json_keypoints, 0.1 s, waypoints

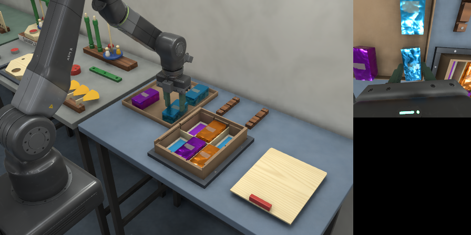R 557 -73 48, 1 0 -100, 12 -99 0, 48. Base. Camera -235 -764 768, 61 53 -59, 63 -77 -4
{"arm": {"points": [556.2, -72.7, 168.0, 552.7, -38.9, 47.9, 560.9, -106.8, 48.1]}, "base": [0.0, 0.0, 0.000]}

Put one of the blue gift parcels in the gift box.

{"arm": {"points": [556.1, -72.8, 170.8, 553.0, -40.3, 50.7, 560.5, -105.8, 50.9]}, "base": [0.1, -0.1, 0.000]}
